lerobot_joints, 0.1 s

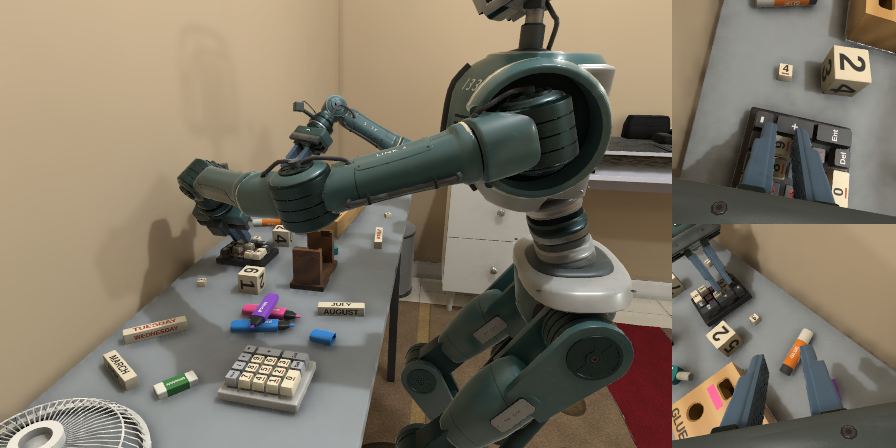R joints 30 42 -6 98 -100 82 -37, 535 -265 150, 43 63 -64, 82 -57 0, 29. L joints 73 14 -80 53 -70 66 -67, 576 -13 50, -7 -63 -77, -99 10 0, 15. Torso joints 336. Base. Camera 183 864 426, 19 -92 -35, -98 -20 0
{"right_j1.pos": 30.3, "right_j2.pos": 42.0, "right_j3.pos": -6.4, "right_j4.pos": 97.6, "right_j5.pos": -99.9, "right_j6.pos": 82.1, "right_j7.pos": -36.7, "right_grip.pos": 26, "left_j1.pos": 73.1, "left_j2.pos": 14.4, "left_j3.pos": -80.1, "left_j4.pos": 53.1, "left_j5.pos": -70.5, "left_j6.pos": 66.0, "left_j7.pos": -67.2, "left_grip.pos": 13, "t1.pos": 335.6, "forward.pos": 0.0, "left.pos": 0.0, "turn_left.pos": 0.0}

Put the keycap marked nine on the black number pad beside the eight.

{"right_j1.pos": 30.3, "right_j2.pos": 42.0, "right_j3.pos": -6.4, "right_j4.pos": 97.6, "right_j5.pos": -99.9, "right_j6.pos": 82.1, "right_j7.pos": -36.7, "right_grip.pos": 26, "left_j1.pos": 73.1, "left_j2.pos": 14.4, "left_j3.pos": -80.1, "left_j4.pos": 53.0, "left_j5.pos": -70.5, "left_j6.pos": 66.1, "left_j7.pos": -67.2, "left_grip.pos": 27, "t1.pos": 335.6, "forward.pos": 0.0, "left.pos": 0.0, "turn_left.pos": 0.0}
